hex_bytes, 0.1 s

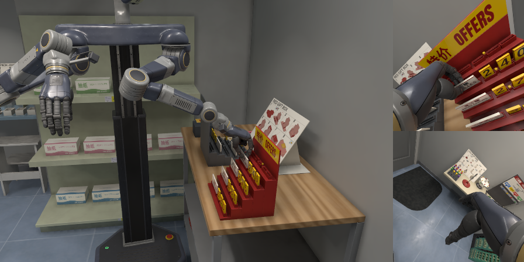R -365 285 817, 0 100 0, 25 0 -97, 96, tips 15 -12 123, 21 106 124, 4 106 125, -13 107 122, -28 104 102. L 197 532 1143, 17 99 3, -97 17 -15, 6, tips 14 -38 124, 24 -59 125, 6 -59 125, -10 -43 56, -22 -41 51. Base. Camera 700, 0 35 94, 100 -1 0

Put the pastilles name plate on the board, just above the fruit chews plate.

8008008008008008000008008008008008008008008008008008008008008008007E780779B7E57F17E6E367FF81E7FF8008118008008008008048078177F780380E800800800
